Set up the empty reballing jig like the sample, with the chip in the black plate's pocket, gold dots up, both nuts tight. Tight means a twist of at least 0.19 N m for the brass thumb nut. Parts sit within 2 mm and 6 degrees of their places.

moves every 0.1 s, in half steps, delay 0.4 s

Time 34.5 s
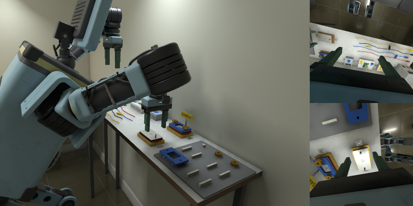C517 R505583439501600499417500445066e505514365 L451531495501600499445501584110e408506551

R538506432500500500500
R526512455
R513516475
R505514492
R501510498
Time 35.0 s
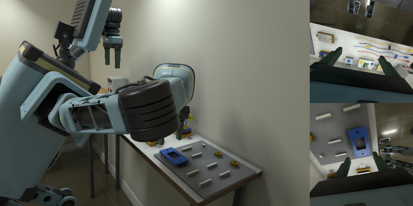C517 R518583415501600501417501444066e498529341 L451531495501600499445501584110e408506551

hold
hold
hold
R499506502
R500514500499500502500
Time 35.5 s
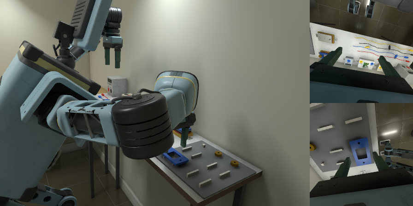C517 R520586411501600501417501444066e496535336 L451531495501600499445501584110e408506551

R500524500
R500530500
R500526500
R500518500
hold
R500504500
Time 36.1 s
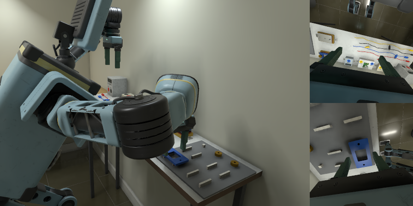C517 R520590411500600500417500444066e496535337 L451531495501600499445501584110e408505551

R500500500500500500485
hold
hold
R500500500
hold
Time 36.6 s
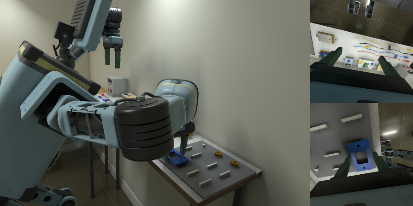C517 R520593411500600500417500444066e497536336 L451531495501600499445501584110e408505551

R500500500500500500495
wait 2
R500488500
R499476502
R493462515
R485456528
R471468553e519462541
R458486578
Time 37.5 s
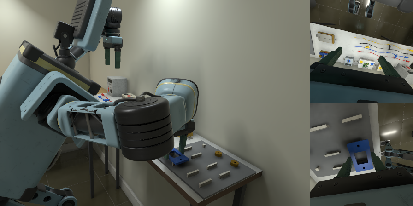C517 R520592411500600500417500444055e497536336 L452531495501600499445501584110e408506551

R449496591
R446498596
R445498598
R445500598
R452502588e514470594
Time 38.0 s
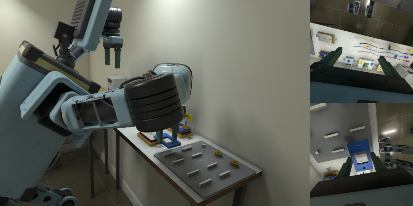C517 R513584424500600500417500445055e501527345 L451531495501600499445501584110e408505551

R460504574
R474508548
R487508525
hold
hold
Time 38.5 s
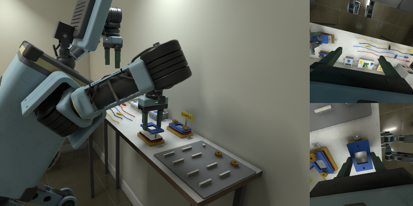C517 R499585449500600499417500445055e506513372 L451531495500600499445501584110e408506551

hold
hold
R503500495
R509502489
R513504482
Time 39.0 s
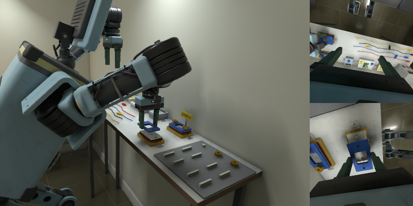C517 R496586454500600500417500445055e507512380 L451531495501600499445501584110e408506551

R513506480
R509508486
R504508493
R501514498
R500518500
R500516500
